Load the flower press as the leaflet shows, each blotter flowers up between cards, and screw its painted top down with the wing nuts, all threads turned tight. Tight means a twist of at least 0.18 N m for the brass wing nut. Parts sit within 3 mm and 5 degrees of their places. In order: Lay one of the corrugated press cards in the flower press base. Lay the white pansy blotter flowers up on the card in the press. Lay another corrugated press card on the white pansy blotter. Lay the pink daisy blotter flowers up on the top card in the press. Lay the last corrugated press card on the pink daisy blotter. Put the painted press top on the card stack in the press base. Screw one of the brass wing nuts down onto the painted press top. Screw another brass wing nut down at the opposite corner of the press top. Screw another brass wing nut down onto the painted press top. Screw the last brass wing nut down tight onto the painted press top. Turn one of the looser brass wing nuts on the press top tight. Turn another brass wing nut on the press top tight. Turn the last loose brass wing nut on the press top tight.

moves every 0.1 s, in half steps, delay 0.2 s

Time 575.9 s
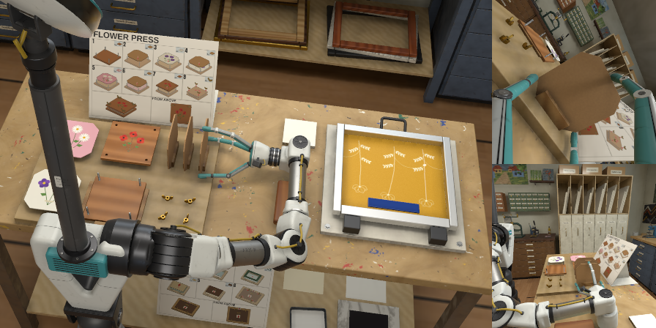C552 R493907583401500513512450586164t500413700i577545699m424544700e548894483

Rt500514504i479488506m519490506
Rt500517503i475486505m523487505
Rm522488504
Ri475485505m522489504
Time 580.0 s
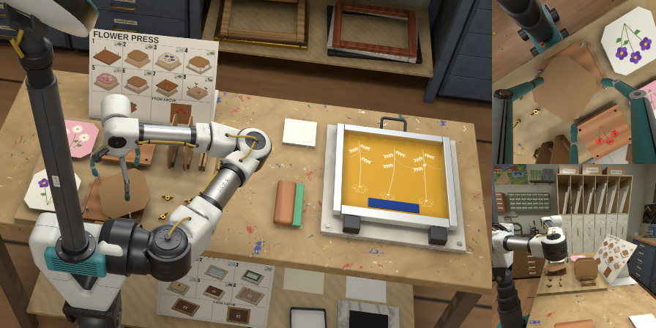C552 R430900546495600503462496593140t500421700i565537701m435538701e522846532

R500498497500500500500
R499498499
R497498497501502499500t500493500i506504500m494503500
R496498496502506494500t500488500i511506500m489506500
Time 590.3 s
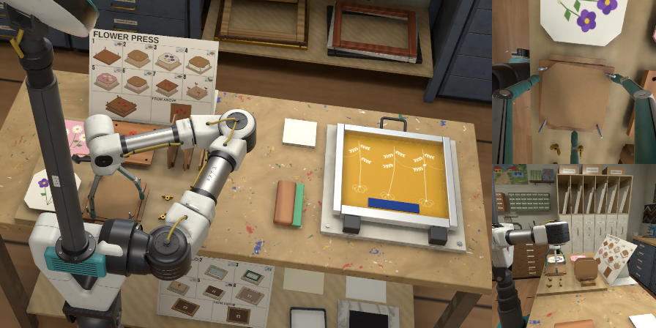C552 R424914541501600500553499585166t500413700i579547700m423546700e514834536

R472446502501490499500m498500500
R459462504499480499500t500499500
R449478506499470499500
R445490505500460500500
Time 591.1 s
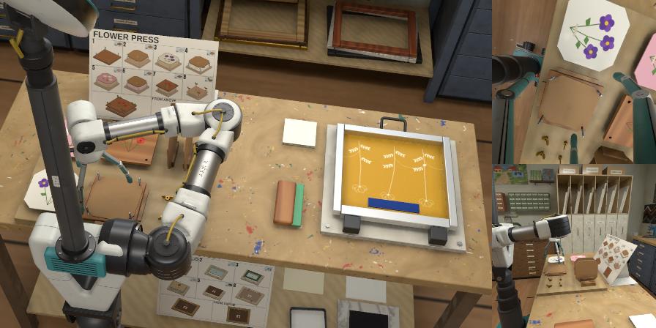C552 R412903542501600501530499595175t500404700i583548699m417548700e504827539

R439500505500452503500
R441498506501452501500e450504511
R441498506501452501500e448502510
R440500508500450500500
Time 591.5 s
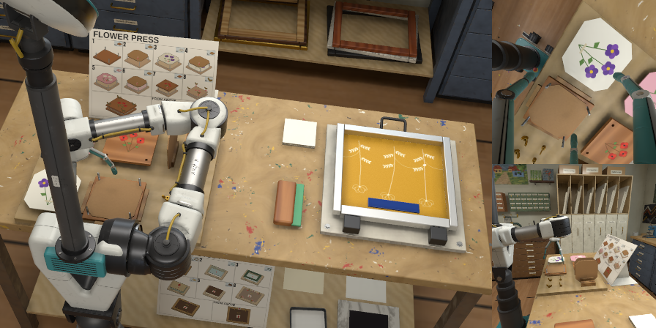C552 R402903544501600500503500600175t500404700i583548699m417548700e494829542

R438502506500450500500
R435512507500456500500
R430526507501466501500
R434542508501478501500
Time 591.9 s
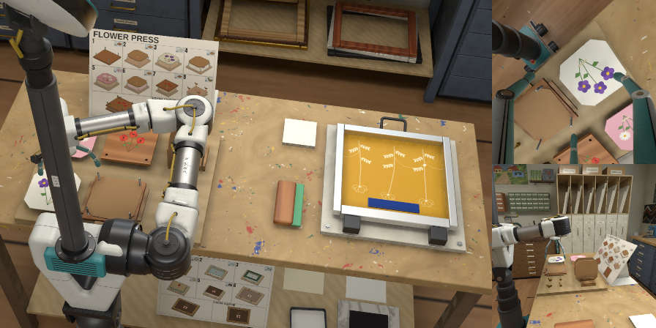C552 R393903545501600500475500597175t500404700i583548699m417548700e485830544

R447552506
R463548502
hold
hold
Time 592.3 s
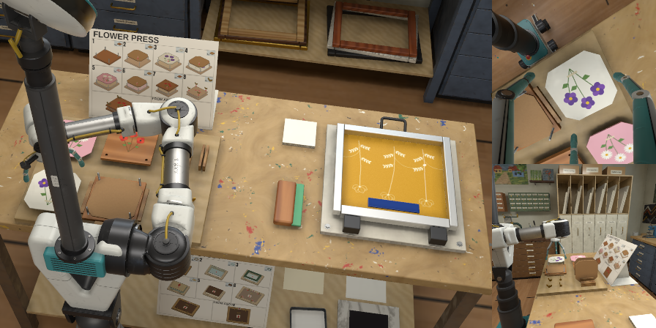C552 R383910547500600500463500593175t500404700i583548700m417548700e475834545

hold
R499500499
hold
hold
hold
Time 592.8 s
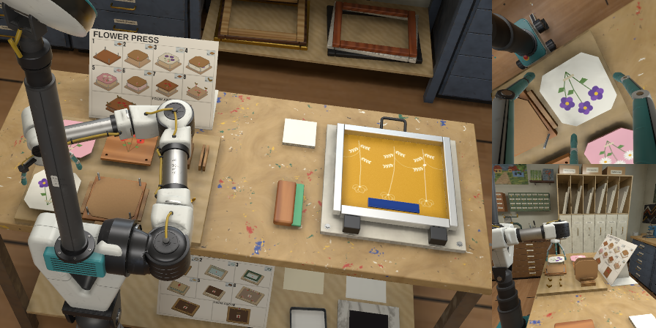C552 R381913547500600501462499593175t500404700i583548700m417548700e473836545

R496512499499498499500
R494524498
R494526498
R496516499
hold
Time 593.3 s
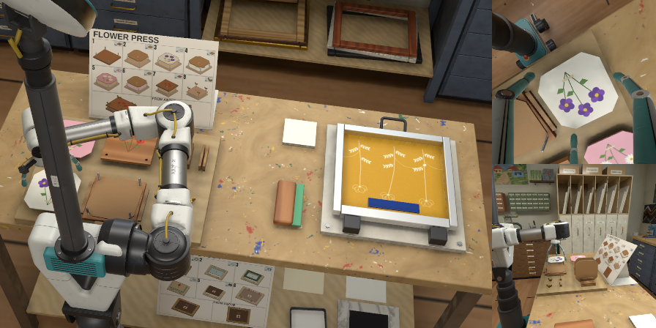C552 R381915547500600500462500592175t500404700i583548699m417548700e473837546

R497502497
hold
Rt500505500i495497500m505497500
Rt500511500i490494500m510494500
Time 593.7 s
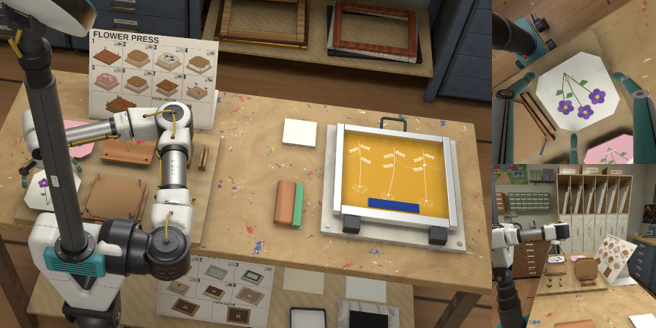C552 R381917547500600500462500592175t500404700i583548700m417548700e472839546

Rt500511500i490494500m509495500
Rt500511500i492495500m509495500
Rt500504502i492495503m508496503
R499498499t500510504i482489506m517490505
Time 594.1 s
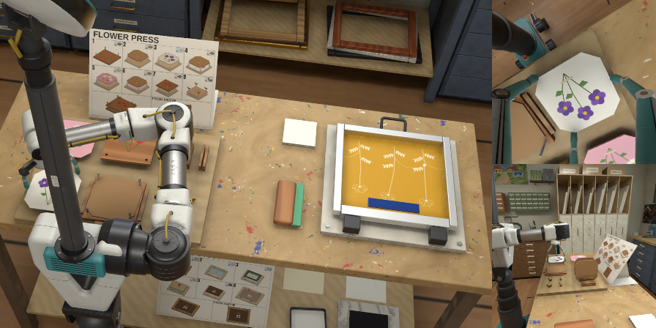C552 R381917547500600500462500592162t500414699i576545698m424544699e472839546

Rt500516504i474484506m524486505
Rt500517503i475486504m523488504
Ri475486504
hold
Ri476486504m523489504
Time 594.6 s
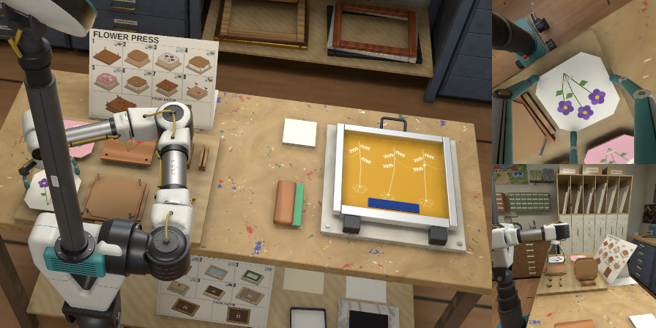C552 R381917547500600500462500592160t500414700i575544700m425542700e472839546

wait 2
R499482499
R499466499i476485504m523490504
R500446497
R505438497
R518438498
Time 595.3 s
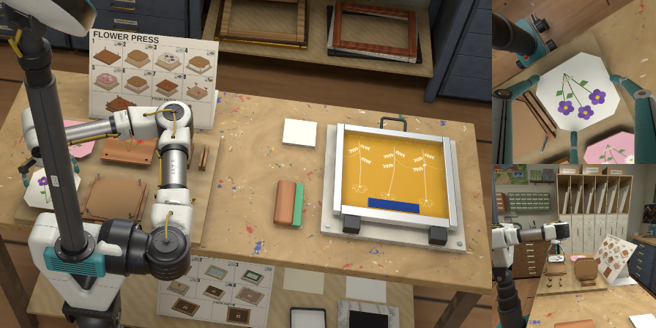C552 R381914547500600500462500592160t500415700i576544700m426543700e472838546

R537446498e539466495
R564460498
R588476498
R607490497497500500500
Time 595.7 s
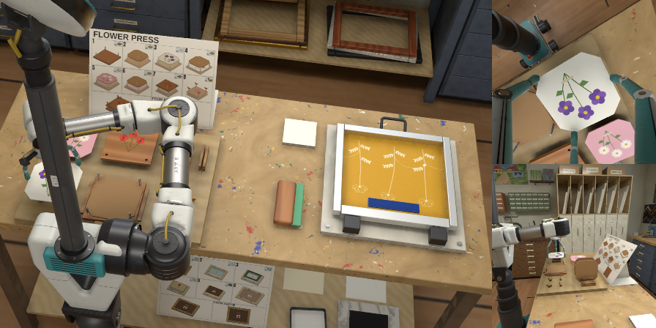C552 R385904547500600500462500592160t500415700i576544700m426543700e475832545

R620498497i475486505m523490504
R627500496
R626500494
R617500495
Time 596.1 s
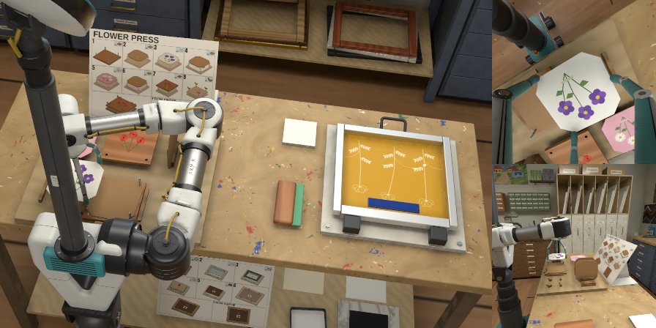C552 R405903546499600500461500592160t500415700i576544700m426544700e497831542

R603500496
R583500497
R561500498
R535500497t501514503i474486505
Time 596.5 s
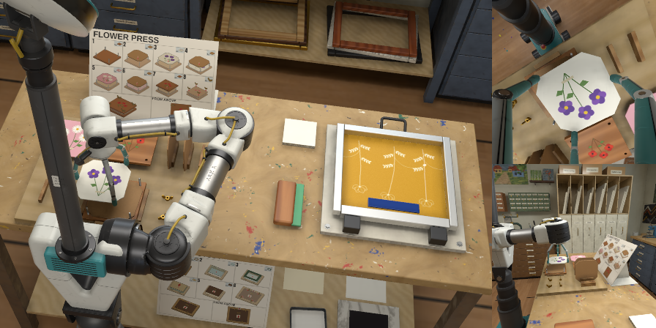C552 R422903546499600499461500592160t500415700i576544700m426544700e512833537

R515500498500500497500
hold
hold
Rt501515503i473486505m523490504
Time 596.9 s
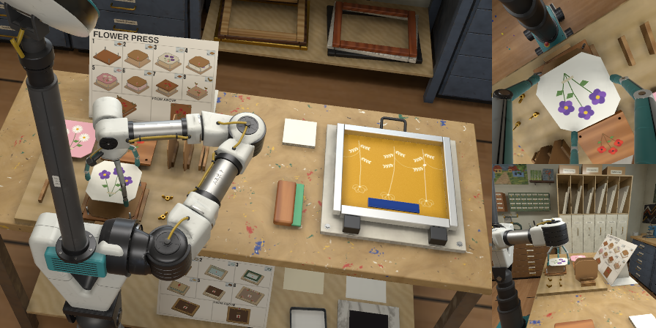C552 R429903546500600499461501592160t500415700i576545700m426544700e519833534

Rt501515503
R497500492t501514503i474487505e505494497
R495504482t501514503
R494506473t501514503
R494510468t502514503i473486505
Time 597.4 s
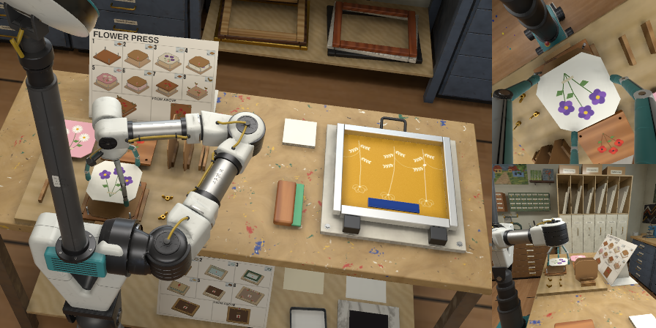C552 R429903546500600499462501592160t500415700i576545700m426544700e519833534

R493512472500502500500t502514503
R493514481t502514503
R497516489t502514503
R497518495t502514503
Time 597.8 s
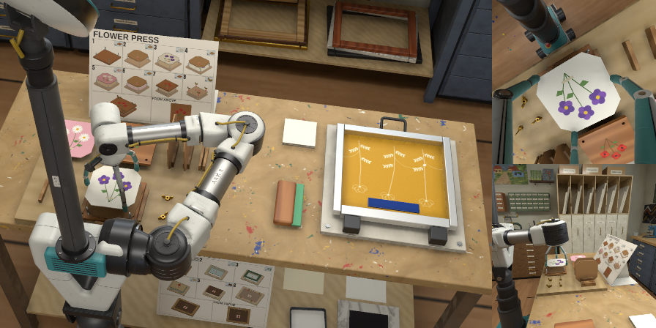C552 R428905541501600499462501592160t500415700i576545700m426544700e518833534

R499520499t502514503
R499524499t502514502
R499528499t502514502
R497532497t502514503
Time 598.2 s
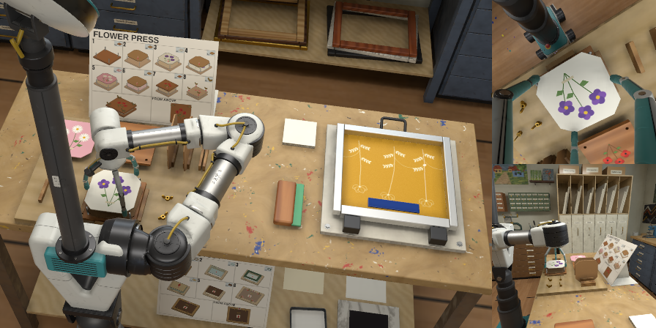C552 R428908540500600499462501593160t500415701i576545700m426544700e518835534

R497532497t502513503
R497528497t502513503
R497520497t502514503
Rt502514503
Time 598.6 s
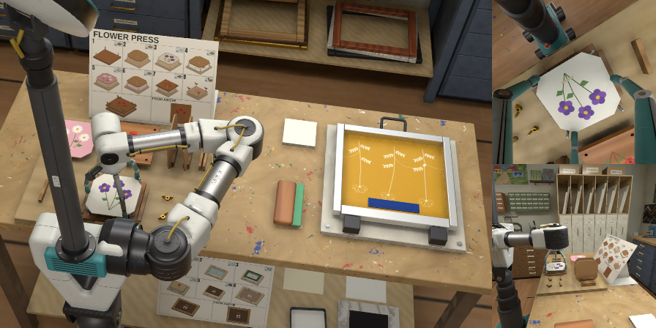C552 R428913540501600499462501593160t500415700i576545700m426544700e518838534

Rt502513503
R499500499t502513502
Rt502513502m523491504
Rt502513502
Rt502513503
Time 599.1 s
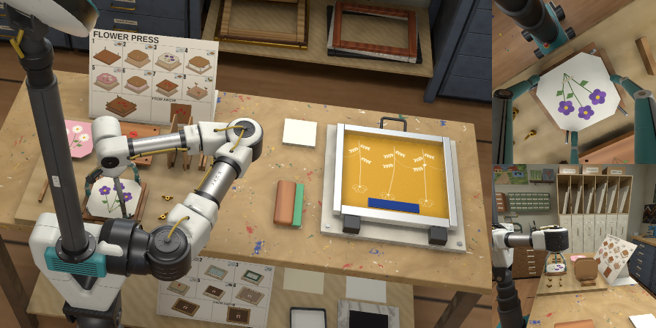C552 R428916540501600499462501593160t500415700i576545700m426544700e518840534

Rt502513503m523490504
Rt501507501i487493503m511495502
R497496497t500500499i500501500m500501500
Rt500499500i501500500m499500500
R499494499t500498500i501501500m499500500
R499486499t500498501i501501501m499501501
R499472499t500498501i502501501m498501501
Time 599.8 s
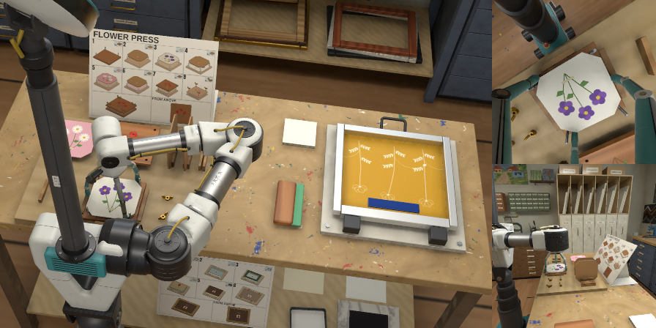C552 R428916540500600499462501593164t500414699i577546699m424545700e518840534

R499456499t500493500i504502500m495503500
R499442499t500493499i504501499m495502499
R501432501m496501499
R507426507501500501500t500498500
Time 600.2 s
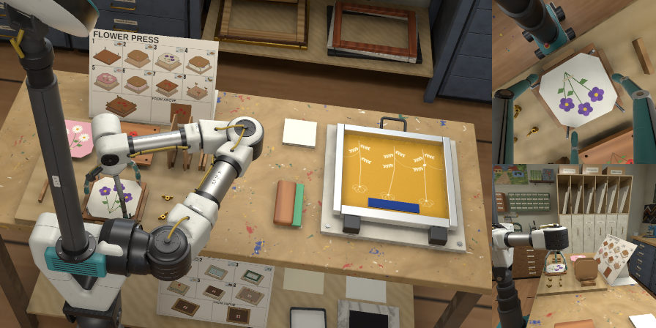C552 R428913540500600499462501593172t500409700i581548700m421547700e519838534

R518424513502500510500
R531418519503500521500
R544412529505500534500m499500500
R556406534507500541500e619502408
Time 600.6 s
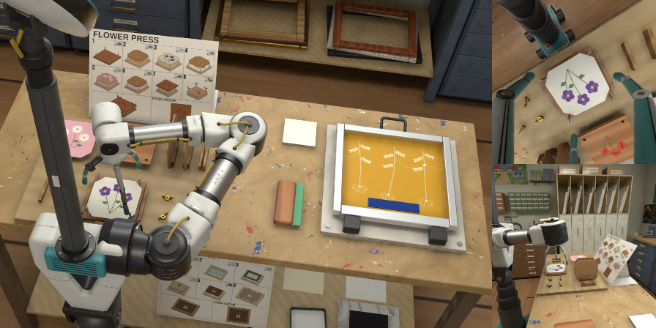C552 R429901541499600500462500593175t500403700i583548699m417548700e521832532

R565406539507500544500
R570406541507500546500
R575412545507500546500
R581420548507500546500
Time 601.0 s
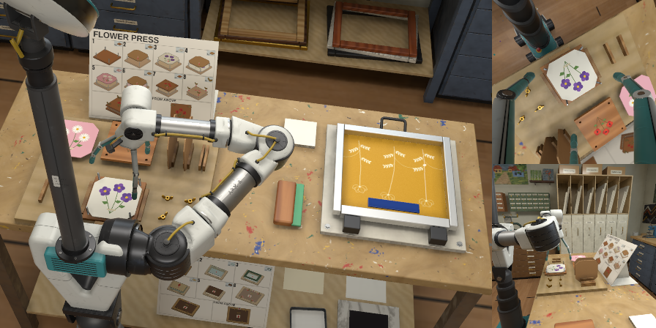C552 R436887547478597503463489592175t500403700i583548699m416548699e538831519

R586432550507500546500
R591444549507500546500
R595458550507500546500
R598470550507500546500
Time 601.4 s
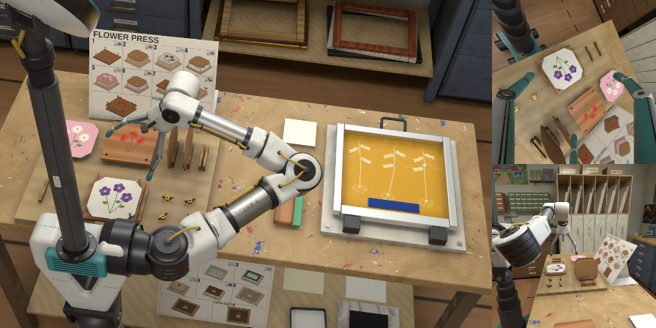C552 R448872555453588506468476592175t500403700i583548699m416548699e554836502

R601482549507500546500
R601496549507500546500e531532423
R598514550507500546500
R592534550507500546500
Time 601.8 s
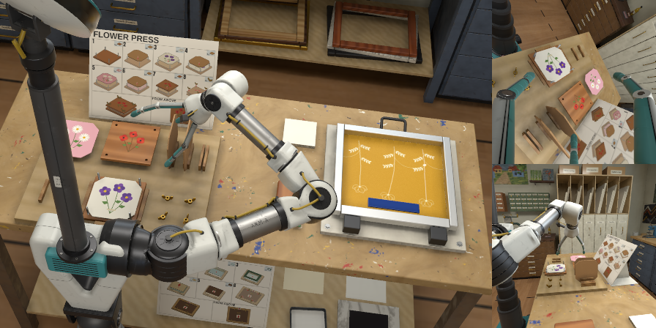C552 R465866565429569509477464590175t500403700i583548699m416548699e563845483

R581552551507502546500
R569570546507502546500
R556580539507502546500
R544590534507500546500
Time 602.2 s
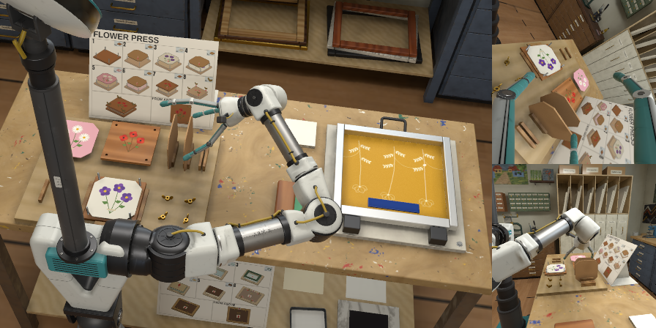C552 R478869572414550511486457589175t500403700i583548699m416548699e565849478

R534596531507500546500
R526600528507500546500e472594529
R517600526505500542500e461610532
R510600522505500537500e451620531
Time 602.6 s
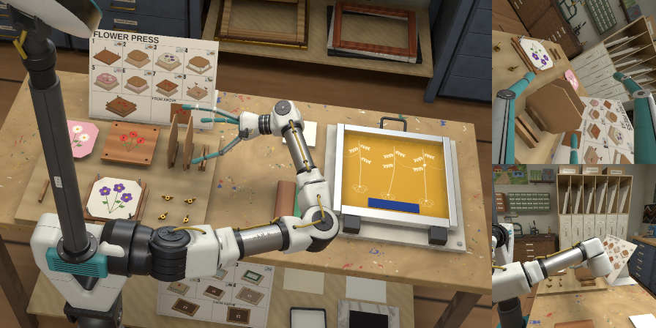C552 R486881579404525513499452588175t500403700i583548699m416548699e564859479

R498590517504500528500e448610528
R488576511e454588518
R483554504e467560510
R486530501
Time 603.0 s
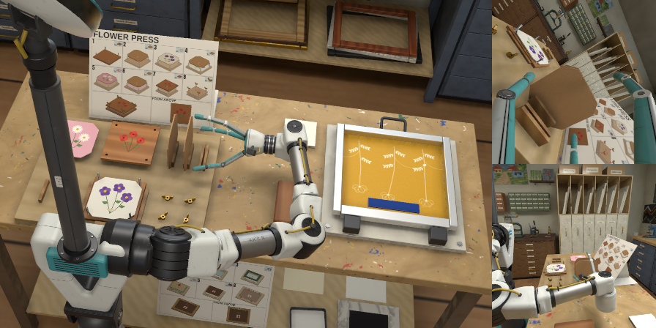C552 R488897583401503513510450586175t500403700i583548699m416548699e557877484

hold
hold
hold
hold
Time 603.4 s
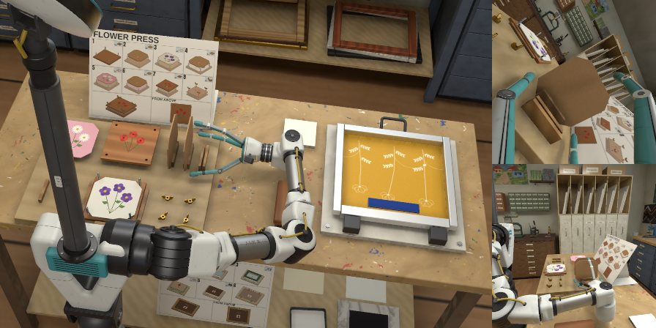C552 R486904584401500513511450586175t500403700i583548699m416548699e553885485

R486504498e491516498
R474512499499502499500e486528498
R466516499e482534500
R466510502e483530501
R473504503e485526502
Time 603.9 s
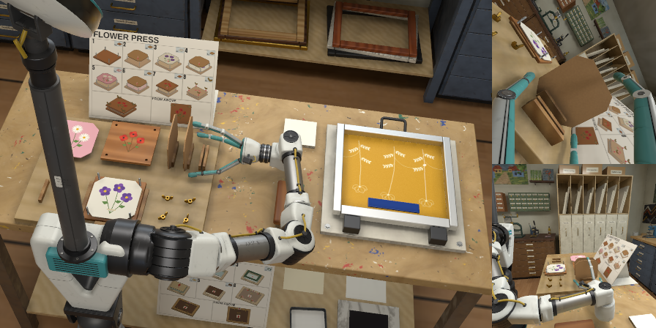C552 R485905584401500513511450586175t500403700i583548699m416548699e552887484

R483502501e487520502
hold
hold
hold
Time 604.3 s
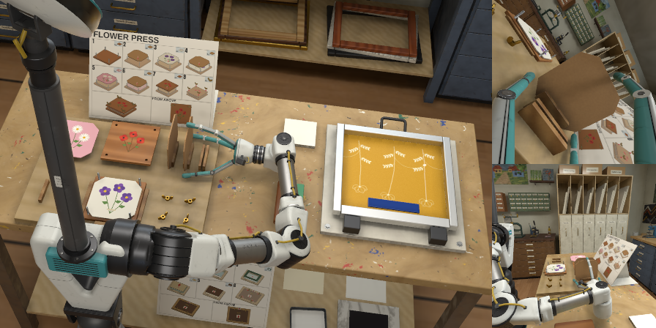C552 R480907585401500514512450586175t500403700i583548699m416548699e550891484

Rt500503500i497498500m503499500
R497496497t500508500i492495500m507496500
Rt500511500i489493500m510494500
Rt500511500i490494500m510494500
Rt500501500i495497502m502499501
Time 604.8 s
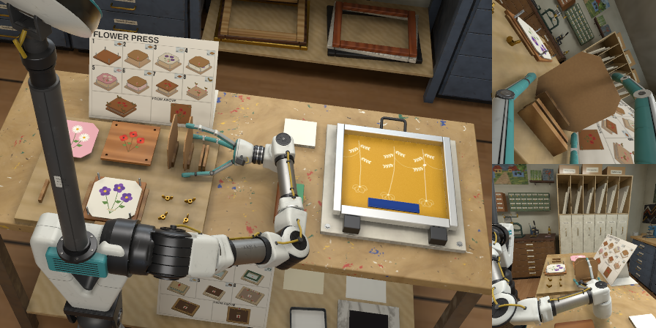C552 R480907585401500514512450586170t500408700i579546699m421546700e549892484

Rt500507503i486492505m511494504
Rt500514504i476486506m521489505
Rt500518504i474485505m524487505
Rt500517503m523488504
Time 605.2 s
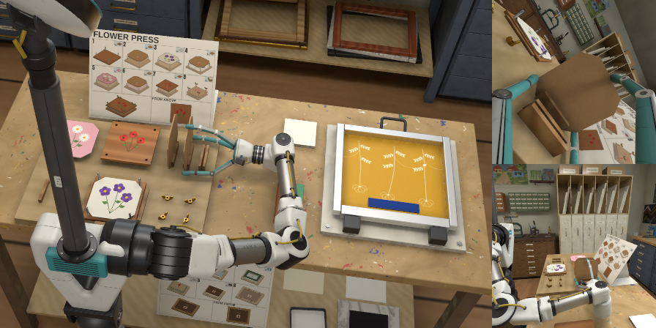C552 R480906585401500514512450586161t500413700i576544699m425543700e550891484

Ri474484505
Rt500516503m523489504
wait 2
R497480497
R497462497
R499442499
R497430497m523490504
R496424496
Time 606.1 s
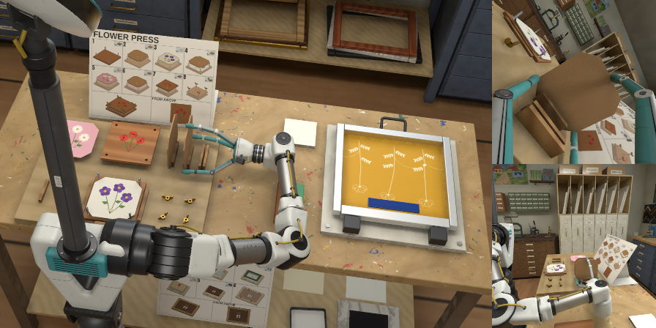C552 R480904585401500514512450586160t500414700i576544699m426542700e550891483

R491422492500500497500
R484422488499498486500
R478422483499498475500e532440494
R470418476495498463500
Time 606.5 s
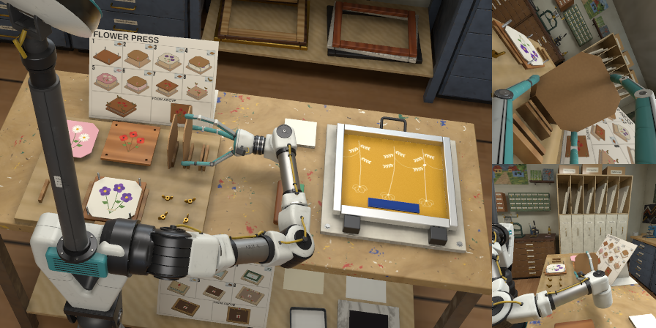C552 R480893584401501514512450586160t500414700i576544699m426543700e553887482

R463414472495500458500
R456414466494500452500
R448416462494500452500
R440424460494500452500
